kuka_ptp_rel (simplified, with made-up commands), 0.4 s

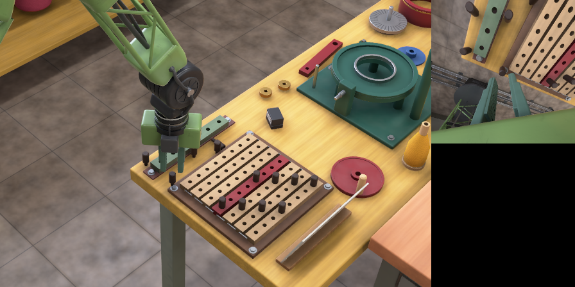R joints 5 36 117 0 27 -45, 753 -64 64, 0 0 -100, 64 -77 0, 23. Torso joints 544. Camera 75 -783 1134, 53 47 -71, 69 -72 4

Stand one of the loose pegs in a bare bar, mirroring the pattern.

PTP_REL {A1 -0.20, A2 2.19, A3 0.50, A4 0.00, A5 -2.71, A6 0.20}
